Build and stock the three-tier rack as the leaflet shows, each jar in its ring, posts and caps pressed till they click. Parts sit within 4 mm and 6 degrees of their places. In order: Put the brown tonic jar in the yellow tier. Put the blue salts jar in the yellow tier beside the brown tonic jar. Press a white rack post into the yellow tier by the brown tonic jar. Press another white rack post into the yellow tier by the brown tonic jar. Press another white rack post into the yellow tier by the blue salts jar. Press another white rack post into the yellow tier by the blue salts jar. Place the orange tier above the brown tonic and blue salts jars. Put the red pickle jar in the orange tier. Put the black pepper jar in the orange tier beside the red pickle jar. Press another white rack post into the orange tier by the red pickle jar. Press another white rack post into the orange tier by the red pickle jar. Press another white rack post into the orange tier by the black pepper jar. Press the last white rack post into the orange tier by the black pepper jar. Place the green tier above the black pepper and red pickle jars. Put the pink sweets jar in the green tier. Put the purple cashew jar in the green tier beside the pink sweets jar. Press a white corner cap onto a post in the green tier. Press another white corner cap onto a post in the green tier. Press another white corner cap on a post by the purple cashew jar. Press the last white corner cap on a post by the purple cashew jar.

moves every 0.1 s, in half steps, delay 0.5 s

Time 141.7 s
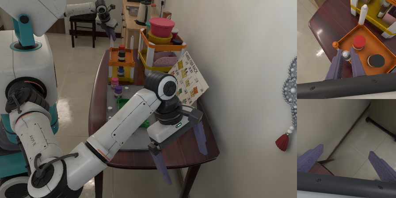C535 R542632355541591489424527441128e465609321 L458653633523587543589499455021e376606573

hold
hold
L502500499
hold
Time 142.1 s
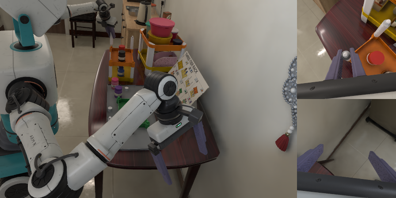C535 R542632356541591489424527441128e465609321 L456658647522587544590499457021e381608573

L502502499
L499504498
L497508499
L498512501
